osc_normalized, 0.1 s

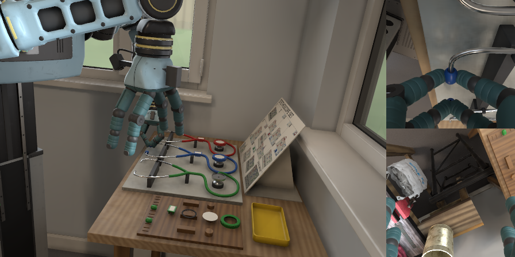R 536 -70 334, 0 0 -100, 0 100 0, 112, tips 19 -66 131, 19 66 131, -19 66 131, -19 -66 131. L 110 458 50, 22 -42 -88, 89 47 0, 7, tips 18 11 130, 19 -12 130, -19 -5 128, -19 5 127. Base. Camera 869 -473 522, -49 81 -31, 83 54 9

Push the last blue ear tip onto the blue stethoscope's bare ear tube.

[0.000, 0.000, 0.000, 0.000, 0.000, 0.000, -1.00, 0.000, 0.000, 0.000, 0.000, 0.000, 0.000, 0.000, 0.000, 0.000, 0.000, 0.000, 0.000, -0.001, 0.008, -0.007, 0.000, 0.000, 0.000, 1.00, 0.000, 0.000, 0.000, 0.000, 0.000, 0.000, 0.000, 0.000, 0.000, 0.000, 0.000, 0.000, 0.000, 0.000, 0.000]
